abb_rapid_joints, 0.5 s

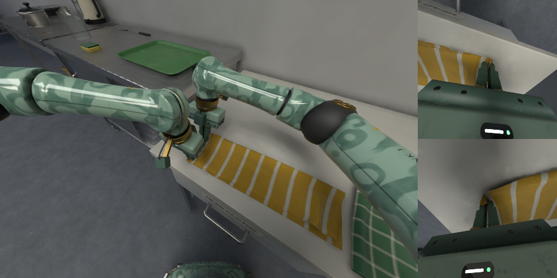R joints 97 6 -78 72 128 -120 -43, 550 15 816, -17 7 -98, -51 -86 2, 5. L joints 115 29 -103 118 109 -84 84, 473 57 815, 12 -13 -98, 51 86 -5, 5. Torso joints 168. Base. Head 0 50. Camera 224 0 1194, 64 0 -77, 0 -100 0
T_ROB_R: MoveAbsJ [97.0,5.9,-78.4,71.9,128.4,-119.8,-43.2], vmax, fine, tool0;
T_ROB_R: g_MoveTo 5.5;
T_ROB_L: MoveAbsJ [115.3,28.5,-103.3,118.2,108.8,-83.9,84.2], vmax, fine, tool0;
T_ROB_L: g_MoveTo 4.6;
Set_torso [167.5];
Set_base [0.0,0.0,0.0];
Set_head [-0.1,50.0];

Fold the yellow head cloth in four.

T_ROB_R: MoveAbsJ [96.6,5.9,-78.4,71.8,128.0,-119.6,-43.4], vmax, fine, tool0;
T_ROB_R: g_MoveTo 3.4;
T_ROB_L: MoveAbsJ [115.1,28.7,-103.4,118.2,108.4,-83.8,84.1], vmax, fine, tool0;
T_ROB_L: g_MoveTo 3.0;
Set_base [0.1,0.0,0.0];
